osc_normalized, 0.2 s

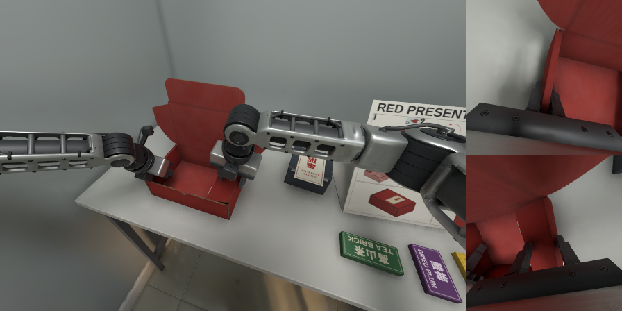R 441 25 72, 18 11 -98, -27 -95 -16, 49. L 500 237 25, 47 -14 -87, -28 -96 0, 13. Base. Head 3 43. Camera 122 4 466, 73 4 -69, 5 -100 0

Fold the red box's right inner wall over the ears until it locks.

[-0.011, -0.010, -0.084, -0.267, -0.160, -0.046, 0.23, 0.000, 0.000, 0.000, 0.000, 0.000, 0.000, 0.77, 0.000, 0.000, 0.000, 0.000, 0.000]
